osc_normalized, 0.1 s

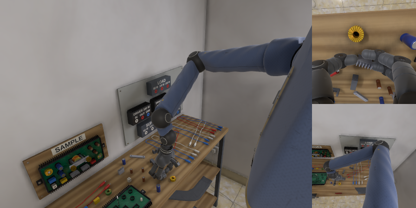R 589 -38 12, 18 -3 -98, 14 99 0, 18, tips 0 -25 159, 15 4 159, -15 27 160. Base. Camera 113 538 750, 60 -70 -40, -77 -63 -6

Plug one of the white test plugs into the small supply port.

[0.000, 0.000, 0.000, 0.000, 0.000, 0.000, 0.74, 0.000, -0.010, 0.001, 0.000, 0.010, -0.002, 0.000, 0.013, 0.001, 0.000, 0.000, 0.000]
